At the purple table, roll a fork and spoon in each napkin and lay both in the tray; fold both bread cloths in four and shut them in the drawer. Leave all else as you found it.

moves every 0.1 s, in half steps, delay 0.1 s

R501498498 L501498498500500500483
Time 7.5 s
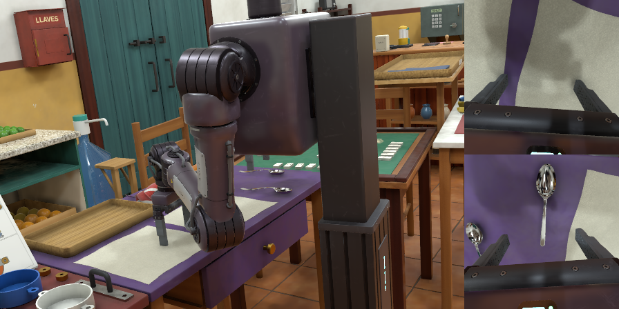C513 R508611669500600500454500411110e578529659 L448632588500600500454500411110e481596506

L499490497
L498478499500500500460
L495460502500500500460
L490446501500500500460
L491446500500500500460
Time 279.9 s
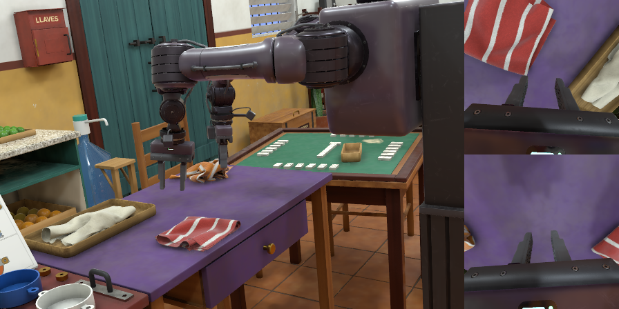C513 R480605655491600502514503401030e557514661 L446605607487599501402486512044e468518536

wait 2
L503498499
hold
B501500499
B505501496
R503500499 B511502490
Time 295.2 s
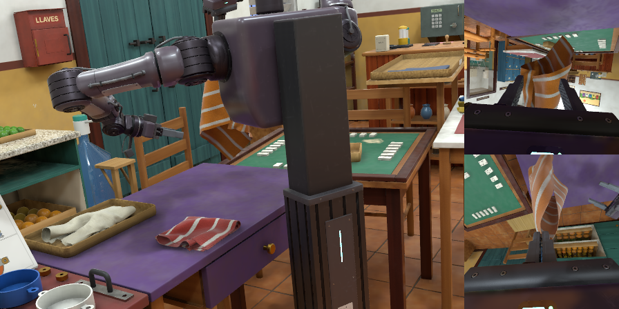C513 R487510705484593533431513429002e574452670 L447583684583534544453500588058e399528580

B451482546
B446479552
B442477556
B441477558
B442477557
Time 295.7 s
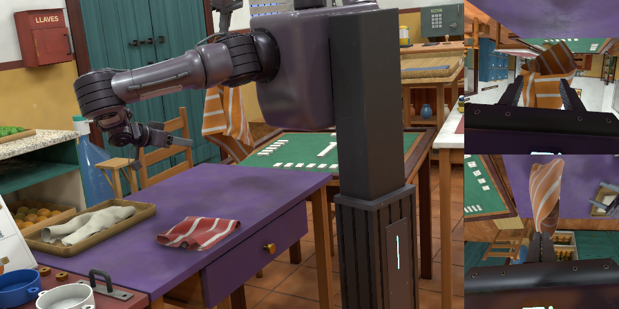C513 R493510670477593529448514416002e585452655 L458583641572534561435500576058e435528527

B444478555
B447480551
B453482545
B460485538
B469489530
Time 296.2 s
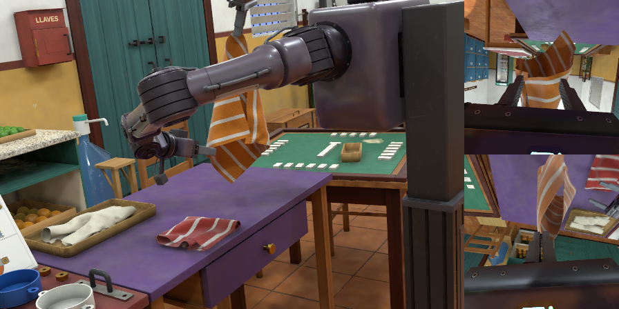C513 R503510642472593524465514407002e595452646 L474582607559534573422500563058e472528492

B480493520
B490496510
hold
hold
hold
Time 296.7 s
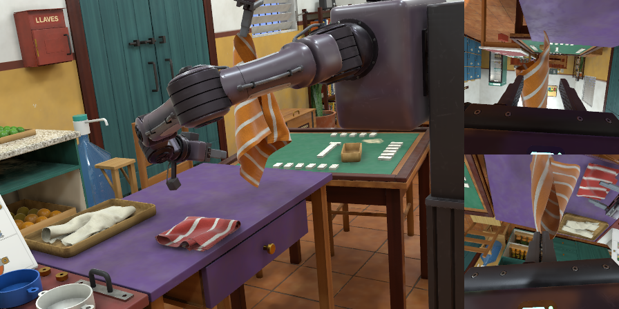C513 R505510638471593523469514406002e598452644 L478583601556534575420500560058e481528486

hold
hold
hold
hold
hold
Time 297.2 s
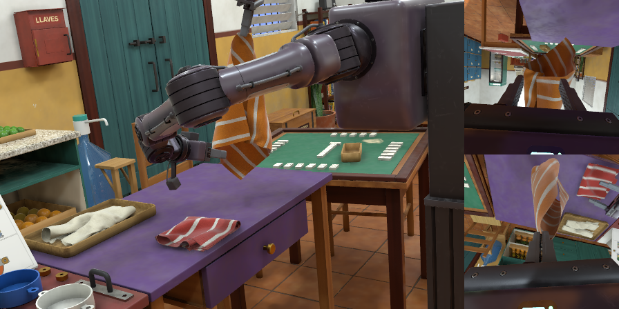C513 R506510637471593523468514406002e598452644 L478583601556534575420500560058e481528485

hold
hold
hold
hold
hold
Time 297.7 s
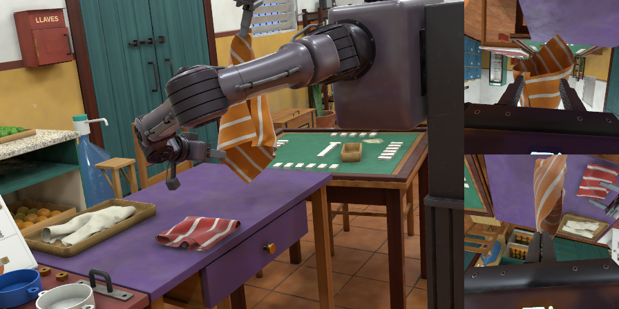C513 R505510637471593523469514406002e598452644 L478583601556534575420500560058e481528485

hold
hold
hold
hold
hold
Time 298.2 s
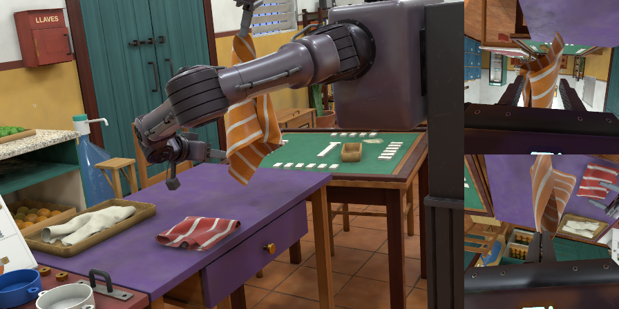C513 R505510637471593523469514406002e598452644 L478583601556534575420500560058e481528485

hold
hold
hold
hold
hold
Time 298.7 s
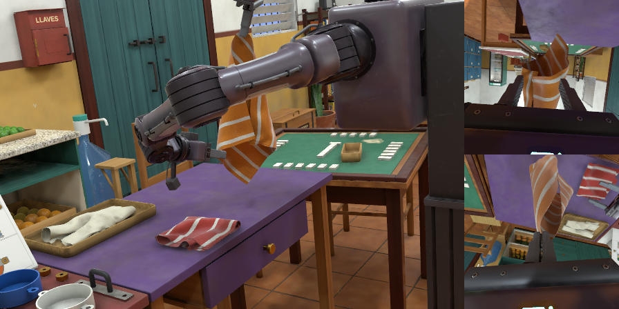C513 R505510637471593523469514406002e598452644 L478583601556534575420500560058e481528485

hold
hold
hold
hold
hold
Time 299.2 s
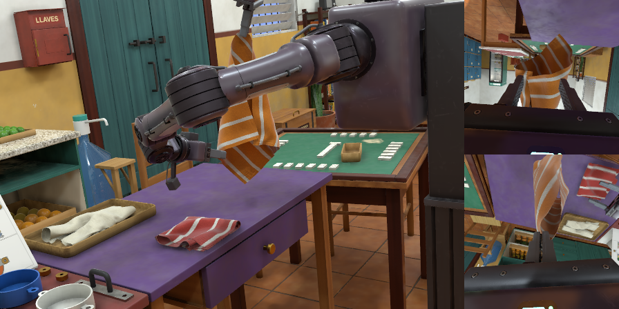C513 R505510637471593523469514406002e598452644 L478583601556534575420500560058e481528485

hold
hold
hold
hold
hold
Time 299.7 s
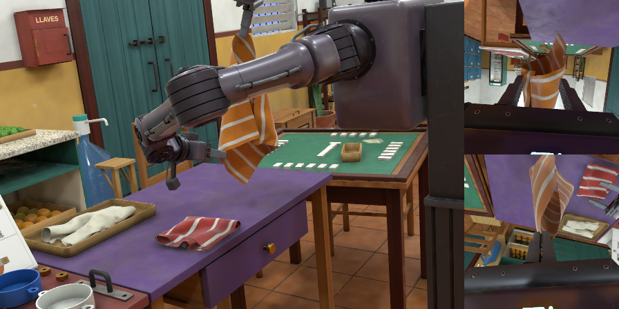C513 R505510637471593523469514406002e598452644 L478583601556534575420500560058e481528485

hold
hold
hold
hold
hold
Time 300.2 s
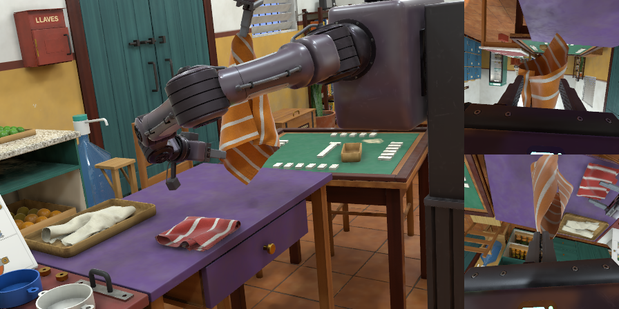C513 R505510637471593523469514406002e598452644 L478583601556534575420500560058e481528485

hold
hold
hold
hold
hold
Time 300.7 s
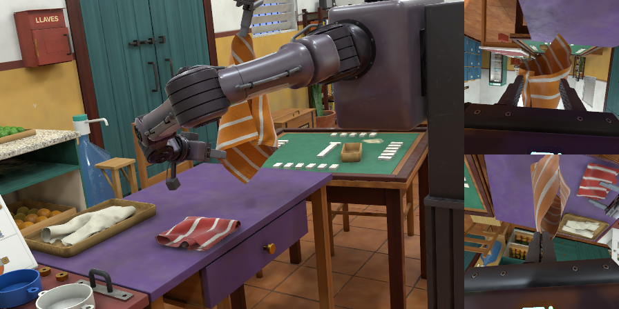C513 R505510637471593523469514406002e598452644 L478583601556534575420500560058e481528485

hold
hold
hold
hold
hold
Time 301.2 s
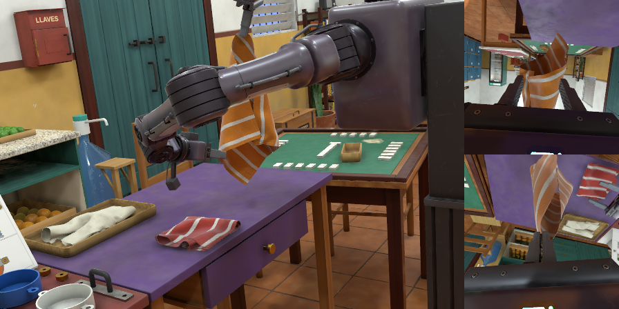C513 R505510637471593523469514406002e598452644 L478583601556534575420500560058e481528485

hold
hold
hold
hold
hold
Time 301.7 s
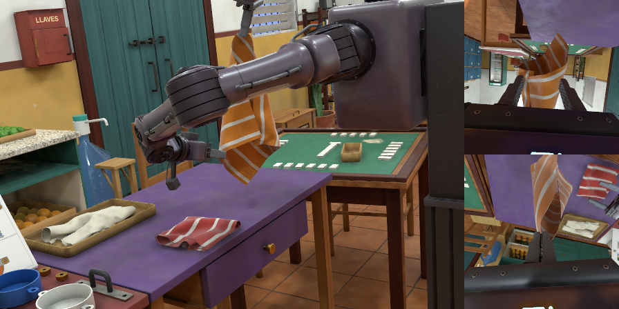C513 R505510637471593523469514406002e598452644 L478583601556534575420500560058e481528485

hold
hold
hold
hold
hold
hold
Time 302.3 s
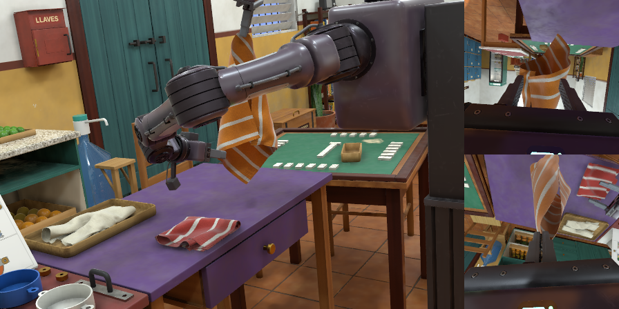C513 R505510637471593523469514406002e598452644 L478583601556534575420500560058e481528485

R504500501496500501500
R504500501490500499500
R506502502484502497500
R505502504480502497500
R505502504476502496500
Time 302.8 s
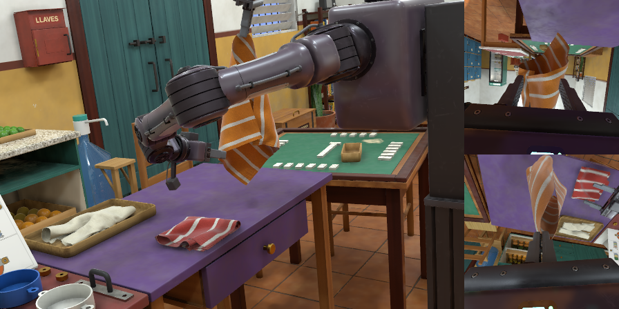C513 R505510638472595515468505406002e598453646 L478583601556534575420500560058e481528485

R506502502476502496500
R504502501475502498500
R504502501475502498500
R505502504474502495500
R505502504474502495500
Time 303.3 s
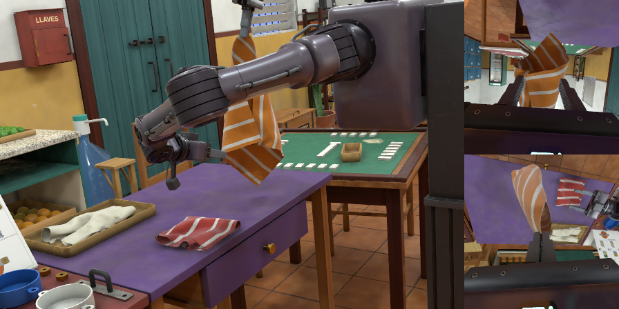C513 R506511638476597493466484407002e598458654 L478583601556534575420500560058e481528485

R505500504476502496500
R504500501475502498500
R504500501473502497500
R506500502474502495500
R506500502476502496500
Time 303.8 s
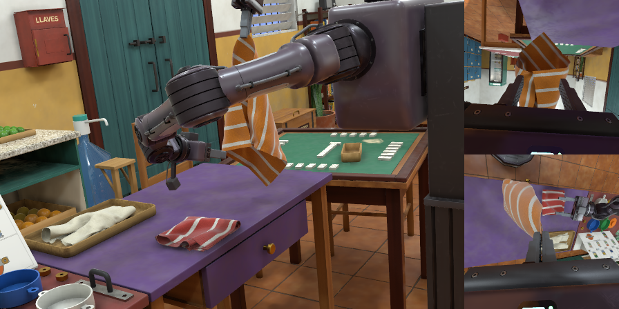C513 R506512639479593470463464415002e597463662 L478583601556534575420500560058e481528485

R504500501476502496500
R503498503475502498500
R505498504473502497500
R505500504474502495500
R505500504476502496500
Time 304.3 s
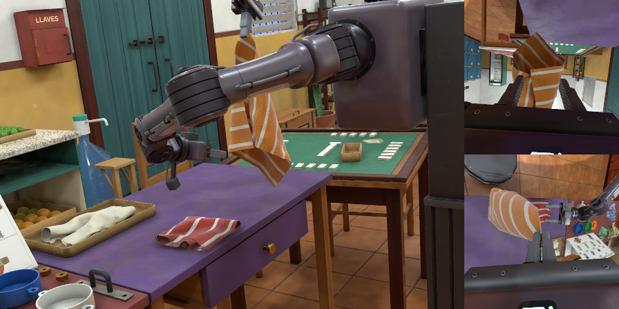C513 R506512640482583447459444428002e596471669 L478583601556534575420500560058e481528485

R504498501476502496500
R504498501478502497500
R504498501482502498500
R504498501487502500500
Re504500501
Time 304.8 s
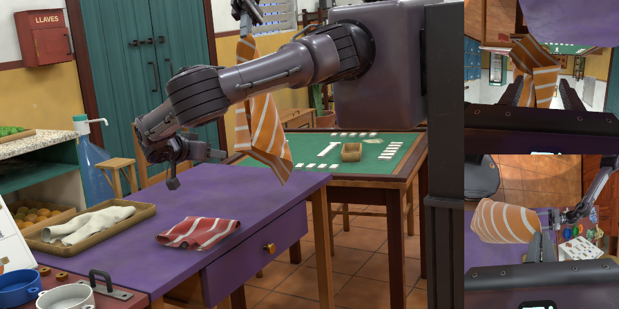C513 R506511641483572433456433440002e596477674 L478583601556534575420500560058e481528485

hold
R505498498500500500500
hold
hold
hold
